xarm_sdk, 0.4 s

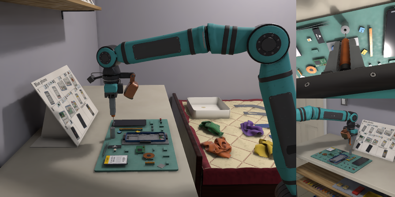R 766 -151 927, 0 0 -100, 13 -99 0, 15. Base. Camera 538 821 1274, 8 -95 -29, -100 -8 -1
arm.set_servo_cartesian([766.4, -151.1, 927.3, 179.9, 0.0, 7.4])
arm.set_gripper_position(115)
base.move(0.0, 0.0, 0.0)

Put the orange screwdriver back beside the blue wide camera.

arm.set_servo_cartesian([773.0, -151.3, 927.2, 180.0, 0.0, -0.2])
arm.set_gripper_position(4)
base.move(0.0, 0.1, 0.0)
